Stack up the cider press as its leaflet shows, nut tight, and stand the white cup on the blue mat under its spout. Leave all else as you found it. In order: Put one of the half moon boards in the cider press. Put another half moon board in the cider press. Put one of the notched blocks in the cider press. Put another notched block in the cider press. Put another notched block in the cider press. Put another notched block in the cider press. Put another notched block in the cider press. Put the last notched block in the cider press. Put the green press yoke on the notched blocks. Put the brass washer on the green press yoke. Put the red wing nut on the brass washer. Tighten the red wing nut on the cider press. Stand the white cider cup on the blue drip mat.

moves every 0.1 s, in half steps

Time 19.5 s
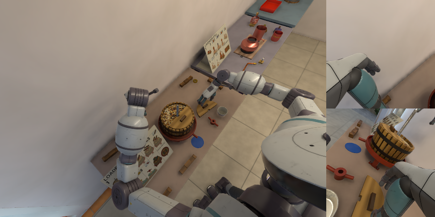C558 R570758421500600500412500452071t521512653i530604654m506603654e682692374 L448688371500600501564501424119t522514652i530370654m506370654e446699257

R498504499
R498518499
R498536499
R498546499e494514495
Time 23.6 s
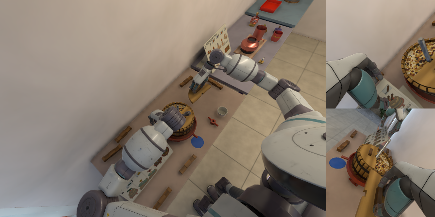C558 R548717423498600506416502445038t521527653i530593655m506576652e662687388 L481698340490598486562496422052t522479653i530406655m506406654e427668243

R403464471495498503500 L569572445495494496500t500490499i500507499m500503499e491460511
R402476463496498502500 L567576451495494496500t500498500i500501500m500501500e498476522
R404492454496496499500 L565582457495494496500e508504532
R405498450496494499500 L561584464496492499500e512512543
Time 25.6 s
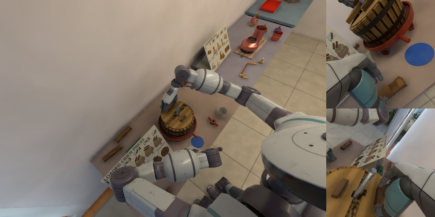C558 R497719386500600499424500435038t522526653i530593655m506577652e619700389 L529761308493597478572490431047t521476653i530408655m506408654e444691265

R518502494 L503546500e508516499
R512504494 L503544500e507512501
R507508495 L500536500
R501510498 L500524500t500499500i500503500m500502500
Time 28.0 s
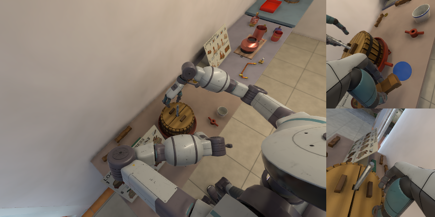C558 R503717396499600501412499453050t521523653i530596654m506590654e629699389 L539740324481596481526487404024t521465653i530421655m506420654e445668285

R530526598506538502500 L530436536498538499500t503472491i499520493m500509497e500436528
R530534600506538502500i500498500 L529438538498540499500t503473491e500436523
R530536600506538502500 L526440538498540499500e498438519
R530544598506538502500 L522444540498538499500e496440512
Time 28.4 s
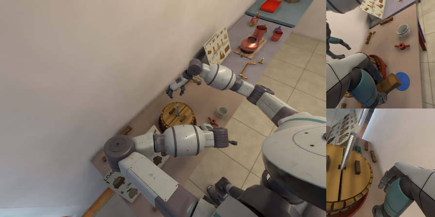C558 R509723417498600504402499480048t521524653i530593654m506592654e638699388 L546727332476596487497485401024t521465653i529421655m506420654e445654290

R530544598509538502500 L519446543500538497500e495440506
R530544598509538502500 L513446551501538498500
R529552595507538501500 L505454558500538497500
R528550596508540499500 L493460573500536497500
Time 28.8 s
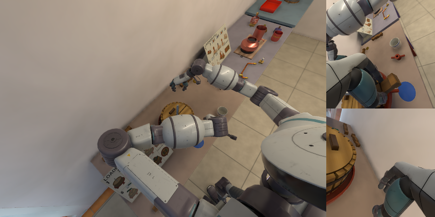C558 R516733437499600509400499507048t521524653i530593654m506592654e642700387 L549716343473596494469485406024t521465653i529421655m505420654e444642292

R527552595508540499500 L479472585501534496500e485464480
R528552594508538499500 L463486595504530495500e483474476
R527552595508538499500 L450498598504526495500
R527552595507538498500 L440510595502520494500
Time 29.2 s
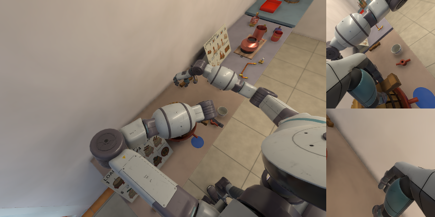C558 R522743458503599513406499535048t521524653i530593654m506592654e641702385 L543712362474597501448487416024t521465653i529421655m505420654e441636288

R524552595508538496500 L432516586502516494500e485504478
R524550595508538496500 L427520570502516497500e484502475
R523548590508538496500 L428516552502514497500e482502471
R522542579508536496500 L439512528502510497500e484504472
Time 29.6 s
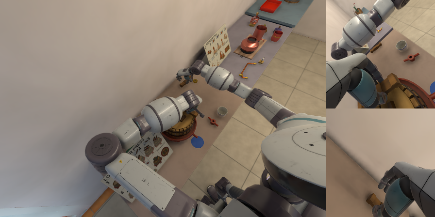C558 R528754478510599514420499560048t521524653i530593654m506592654e634704385 L529715378477597504438489423024t521465653i529421655m505420654e438636283

R520540565505530497500 L454510512501506498500
R516532551505522497500 L473504504
R513524538504514498500
R508516519
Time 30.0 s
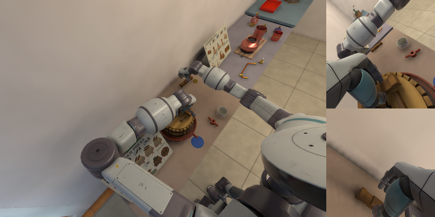C558 R531760488514598514430499572048t521524653i530593654m506592654e627705386 L522716380478597505436490424024t521465653i529421655m505420654e436637280

R502504507
R500500500503500500500
R498500499
hold
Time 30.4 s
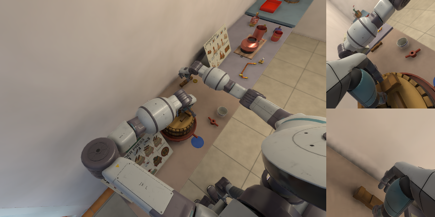C558 R532761490514598515432498573048t521524653i530593654m506592654e627705386 L523716380478597505436490424024t521465653i529421655m505420654e436637280

R498502499 L500500500
R498518499 L497502500503498500500
R500536497 L494504501504496501500
R500546497 L492506501506496499500
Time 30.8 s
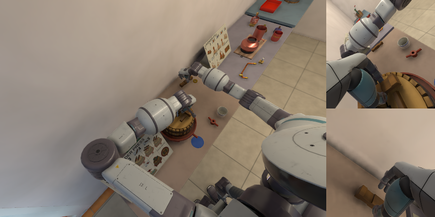C558 R532765490514598515432498573048t521524653i530593654m506592654e626706385 L522717380478597507437491423024t521465653i529421655m505420654e436638280

R498544499 L490506503506496499500
R500536500 L493512502
R500524500t500502500i500499500m500499500 L499518502
R500512500t500505500i500495500m500495500 L501520498
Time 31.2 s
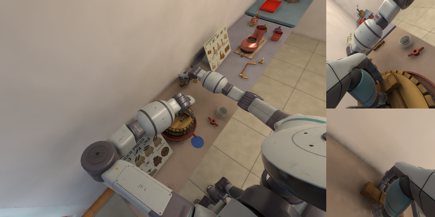C558 R532772490514598515432498573048t521524653i530592654m506592654e624708383 L521719380478597508438493422024t521465653i529421655m505420654e435640278

Rt500508500i500492500m500492500 L501516498
R500500500t500510500i500490500m500490500 L500512500t503474492
Rt500511500i500489500m500489500 L500512500
Rt500502500i500499500m500499500
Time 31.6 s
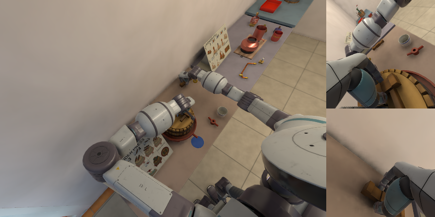C558 R532773490514598516432498573028t522534653i530582655m506582654e624708383 L521722380478597509438493422024t521465653i529421655m505420654e436642278

Rt501511497i500494498m500497499
Rt502524492i500487495m500494497 L500504500
Rt503531489i500481494m500490496
R500496500t503529490i500481494 Lt502480494i500515495m501506497
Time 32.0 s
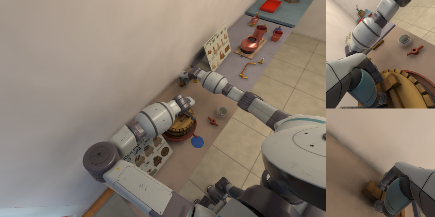C558 R532773490514598516432498573024t522537652i530581654m506582654e624708383 L521722380478597509438493422024t521465653i529421655m505420654e436642278

R498478499500496500500t503530489i499479493m501488495 Lt501493499i500505499m500502500
R495456493500492500500 Lt500501500i500499500m500499500
R488438480500486500500m501488496e528482512
R481430462501480498500e534482512 L501500498i500499500m500499500
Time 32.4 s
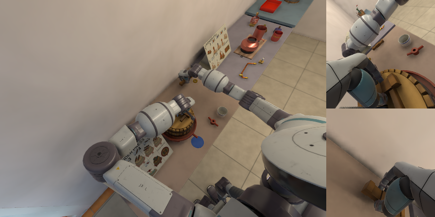C558 R531765488513598517427498569024t522537653i529581654m506581654e627706385 L521723380478597509438493422028t521468653i529420655m506419654e436643278

R472428442501476498500e535486507 L504482495t500500499i500499500m500499500
R463430427501474498500e530488504 L506458492t500502500i500497500m500497500
R458436418501474498500 L508436483498496499500t500506500i500491500m500493500
R455438416501474498500 L508426471498492499500t500502500i500497499m500498500e490454484
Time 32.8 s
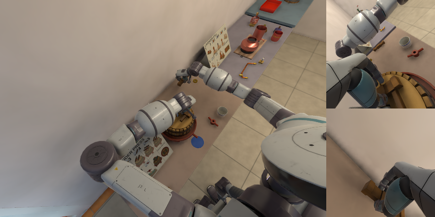C558 R524752476511597521417498556024t522537653i529581654m506581654e634704386 L522717379478597508438493422031t521469653i529417655m505417654e435638277

R454444413501474498500 L499438456498488496500t501503500i501496499m500497500e484460469
R456446411501474498500 L489456440498482496500t501505500i501496500m500495500
R456446411500474497500 L476480425497476495500i501494500m500494500
R453448411500474497500 L466500411496470492500i500496500
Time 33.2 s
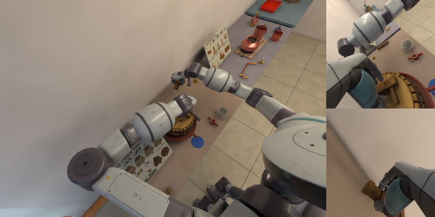C558 R515741458508597525408498540024t522537653i529581654m506581654e636703386 L521705368480598505447494415043t521474653i530411655m505411655e430633268

R453448411501474498500 L458518405496468492500e465520409
R452450409498474499500 L453530404496470492500e467522400
R455450408498474499500 L452536406495472491500e472526396
R457452410498472499500 L450538409495472491500e477530390
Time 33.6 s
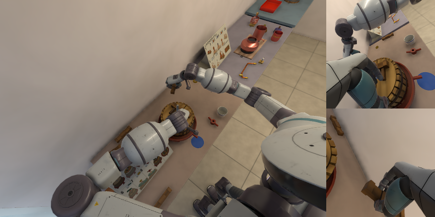C558 R504729437504596527402499520024t522537653i529581654m506581654e633702387 L511711346487599499469495405048t521476653i530408654m505408655e423638247

R458454408498470496500 L448540411496472489500e484528385
R456452407498468496500 L446540411496472489500
R458456405497468498500 L446544411496472486500
R461456405497466498500 L443542414497474488500
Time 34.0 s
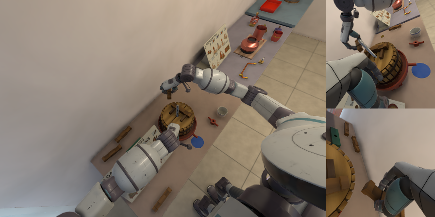C558 R495719418500596527400501497024t522537653i529581654m506581654e627700389 L500719327497600494489494401048t521476653i530408654m505408655e421645220

R465460403495466496500 L442544413497474488500e511514363
R467460400495466496500 L443544414498474486500e520506362
R472466396495464496500 L443544414500474487500e530504363
R478468396497464498500t502529489m500488495 L446544411502474488500e537498366
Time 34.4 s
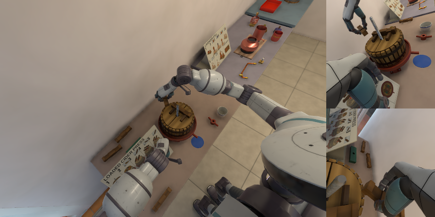C558 R488711397496597524404503472024t522537653i529581654m506581654e619698390 L488729309508600494507494400048t521476653i530408654m505408655e425647190

R488476393497466498500 L450544409502474488500
R500484390496466499500 L452546409500472490500
R510488391494468501500 L454544407503470492500
R520496394494470501500 L459544404504470495500
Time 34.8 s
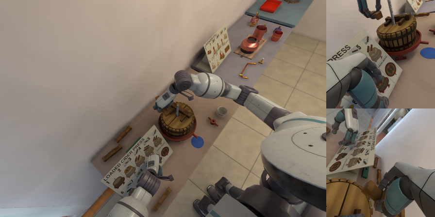C558 R487707374490597521414502450024t522537652i529581654m505581654e615699389 L478738290516599499527494404048t521476653i530408654m505408655e435645163

R531506402494470501500 L466544401502470497500
R541514415496470502500 L470544402504468498500
R548524443496472502500 L474544400504466501500
R551530471496476502500 L480542397504464501500
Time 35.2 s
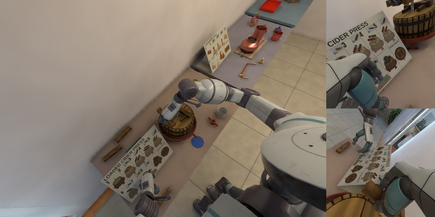C558 R495709356485597516426500433024t522537652i529581654m505581654e620703387 L471747269518598506549497413048t521476653i530408654m505408655e448639144

R553534504496480499500 L487542398503464502500e554472438
R551536525497484498500 L491540401503464502500e552478447
R541530535498490499500 L500534413503468502500e546484455
R528524530 L508530425503472500500e531482471
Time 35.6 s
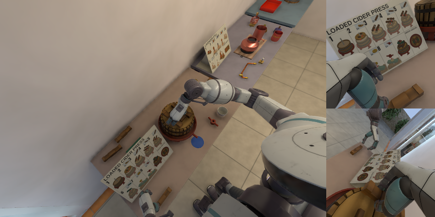C558 R504716359483598513434499425024t522537652i529581654m505581654e632703386 L469755251515598513568499426048t521476653i530408654m505408655e459633132

R514510518500498500500 L512522443503480500500e514482488
L515516458500488500500e505486497
L509508479e501492498
hold
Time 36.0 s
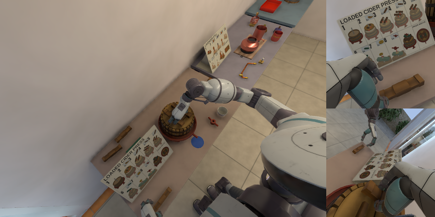C558 R507718362483598512435498424024t522537652i529581654m505581654e635703386 L471759240513598516576500436048t521476653i530408654m505408655e461630130

hold
Rt501529489
R500500500 L500502500
R498504503498498499500 L500518500
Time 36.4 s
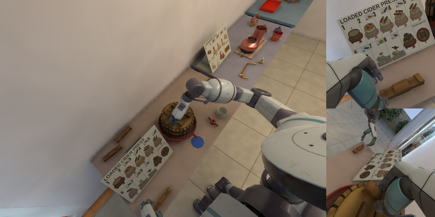C558 R507718362483598512435498424024t521537652i529581654m505581654e635703386 L471759239513598516576500436048t521476653i530408654m505408655e461631130

R498508506500494497500 L500536500e466516530
R497510508498494496500 L499546502
R494510508498494496500 L499546502
R496514505 L499536502
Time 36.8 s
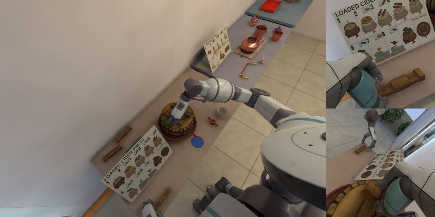C558 R506720363485598510438499421024t521537652i529580654m505581654e633703387 L471768240513598516576500436048t521476653i530408654m505408655e454635136

R500518500 L501524498t500497500i500501500m500502500
R503518500 Lt500494500i500505500m500505500
R502514501 L503502500t500491500i500508500m500509500
R500514500 L500500500t500489500i500510500m500510500
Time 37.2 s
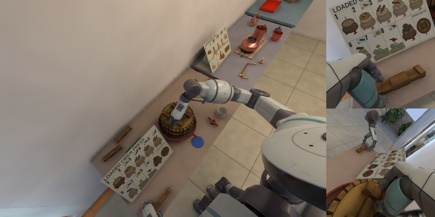C558 R506724363485598510439499421024t521537652i529580654m505581654e633704386 L471771239513598516576500436038t522471653i530412654m505413655e452637138

R500514500 Lt500490500i500511500m500511500
Lt500490500i500511500m500506500
Lt500496499i500502499m500502499
Lt501483494i500509496m501504497
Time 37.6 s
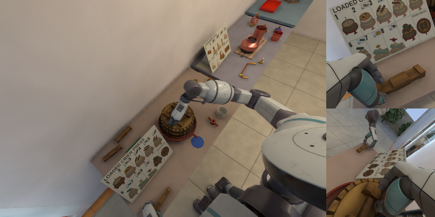C558 R506725363485598511439499421024t521536652i529580654m505580654e634704385 L471771239513598516576500436026t522466654i530420656m505420656e452637138

Lt503471489i500517493m501509495
Rt501523493i501485496m501491497 L500498503t503469488i499520493m501511495
Rt500508498i500495499m500497499 L500480510498504499500t503469489i499521493m500512496
Rt500499500i499500500m500501500 L500462523498506499500
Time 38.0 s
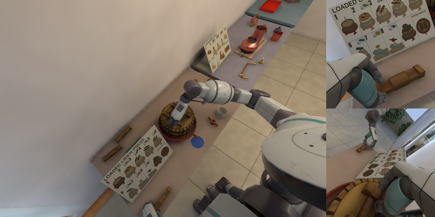C558 R506725363485598511439499421024t521536652i530580654m505581654e634704385 L471770240514598515576500435024t522463652i529419654m506419654e453637138

Ri499501500 L503454548495514496500
R500502500i500501500m500501500 L503454574491522495500
R501482498t501500500i500501500m500501500 L503454597489526494500
R508460496t500498500i500503500m500503500 L504456605489528494500
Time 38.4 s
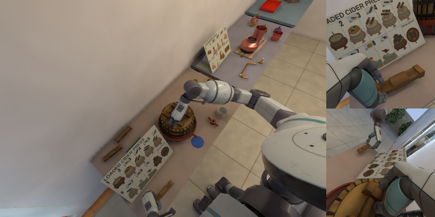C558 R507724363485598511439499421029t521534653i529583654m505582654e633704386 L472760254518598507566494425024t522464653i529419654m505420654e450638141

R518436496t500494500i500506500m500505500 L504452608491528495500
R530426498498502499500t500496500i501503500m500502500 L504450605491524495500
R540434511t500495500i501505500m500504500 L502444601494520495500
R550454527497502498500t501494500i501506500m500506500 L498438596497514498500
